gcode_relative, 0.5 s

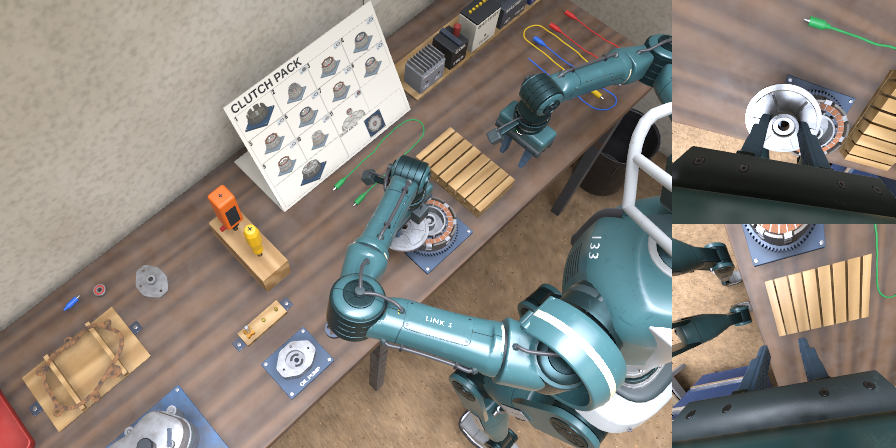R 384 -135 157, 1 1 -100, 100 0 1, 40. L 445 133 109, 0 0 -100, 10 -100 0, 39. Base. Camera 82 597 1328, 34 -27 -90, -68 -74 -4

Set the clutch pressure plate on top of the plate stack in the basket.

T2 G91 G1 X-11.4 Y-54.2 Z-12.2 A0.2 B0.0 C-4.9 S29.7
